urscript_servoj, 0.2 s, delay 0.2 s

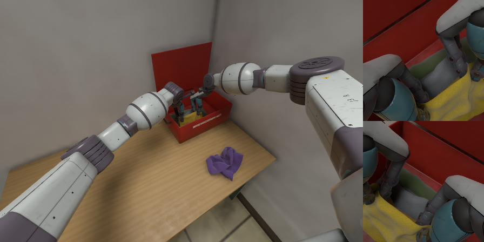R joints 94 38 -114 65 110 -45 -3, 795 -268 910, -34 2 -94, 85 43 -30, 0, tips 20 45 153, 31 62 155, 6 64 152. L joints 66 6 -64 68 40 -78 63, 761 -158 909, -28 -20 -94, -95 -8 30, 0, tips 18 -45 153, 30 -62 155, 6 -67 153. Torso joints 563. Base. Head -12 45. Camera 114 -17 1546, 69 -15 -71, -21 -98 0
servoj([1.6458, 0.6680, -1.9943, 1.1371, 1.9280, -0.7917, -0.0560]) # right
rq_move(255) # right
set_thumb([0.020, 0.045, 0.153]) # right
set_index([0.031, 0.062, 0.155]) # right
set_middle([0.006, 0.064, 0.152]) # right
servoj([1.1451, 0.1092, -1.1249, 1.1908, 0.6927, -1.3585, 1.0972]) # left
rq_move(255) # left
set_thumb([0.018, -0.045, 0.153]) # left
set_index([0.030, -0.062, 0.155]) # left
set_middle([0.006, -0.067, 0.153]) # left
set_torso([0.563])
set_base([0.000, 0.000, 0.0000])
set_head([-0.2114, 0.7860])

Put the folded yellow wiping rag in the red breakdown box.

servoj([1.5971, 0.5561, -1.9716, 0.9366, 1.9958, -0.8692, -0.1482]) # right
set_thumb([0.025, 0.075, 0.141]) # right
set_index([0.028, 0.042, 0.146]) # right
set_middle([0.006, 0.060, 0.151]) # right
servoj([1.1682, 0.0686, -1.1041, 1.0296, 0.7444, -1.3059, 0.9998]) # left
set_thumb([0.025, -0.075, 0.141]) # left
set_index([0.028, -0.041, 0.145]) # left
set_middle([0.006, -0.061, 0.150]) # left
set_base([0.000, 0.000, 0.0001])
